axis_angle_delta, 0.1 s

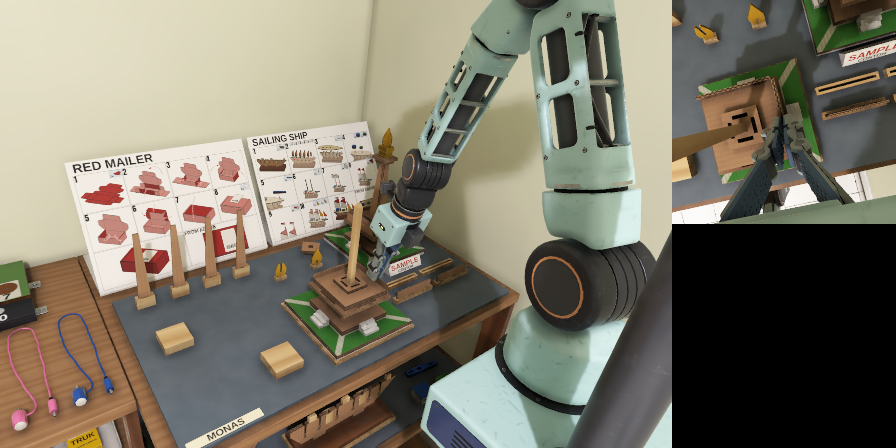R 443 -59 122, 31 -1 -95, 0 -100 1, 3. Base. Camera -141 525 674, 69 -55 -48, -59 -81 8

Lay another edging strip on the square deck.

position: 0.0 0.0 0.0; rotation: -0.17 -0.78 -0.60 0.1; gripper: 0.0
base: 0.0 0.0 0.0
